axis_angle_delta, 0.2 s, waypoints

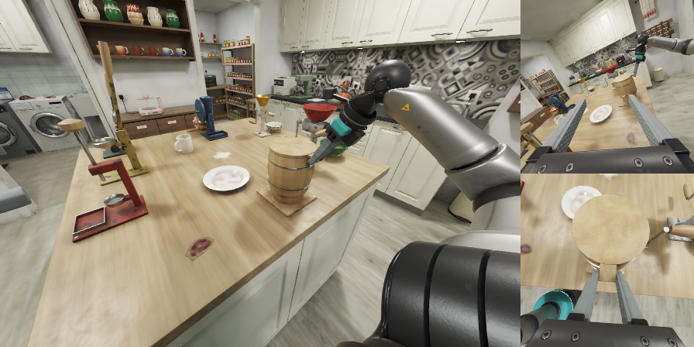R 334 -455 1118, 49 0 -87, 0 -100 0, 30. L 363 67 1252, 28 -96 -7, -92 -25 -31, 80. Camera 81 -55 1344, 67 -52 -53, -61 -79 0

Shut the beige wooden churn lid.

right position: 0.1 0.2 -0.6; rotation: 0.08 1.00 0.01 0.6; gripper: 4.7
left position: 0.0 0.1 0.0; rotation: -0.84 0.50 -0.20 0.1
